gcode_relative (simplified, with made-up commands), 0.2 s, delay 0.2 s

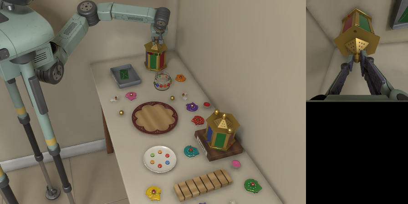R 850 -58 953, 33 47 -82, -82 58 0, 18. Base. Camera -213 -1068 1775, 54 52 -66, 70 -71 2

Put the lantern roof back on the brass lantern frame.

G91 G1 X-0.5 Y-0.4 Z0.5 A0.0 B0.0 C0.0 S8.3
